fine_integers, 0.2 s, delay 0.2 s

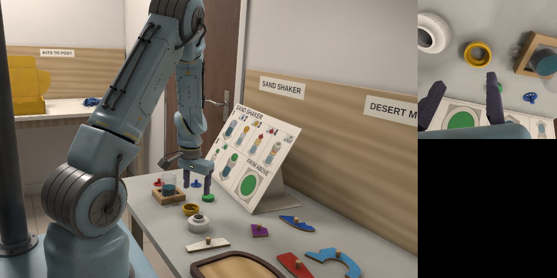R 395 246 90, -1 0 -100, -43 90 1, 62. Base. Camera -38 -578 510, 50 82 -28, 86 -50 5
39549,24638,9031,6829,-30534,-42,6199,0,0,0

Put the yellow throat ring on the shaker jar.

38445,25366,6238,7982,-30257,-45,6199,1,-10,0
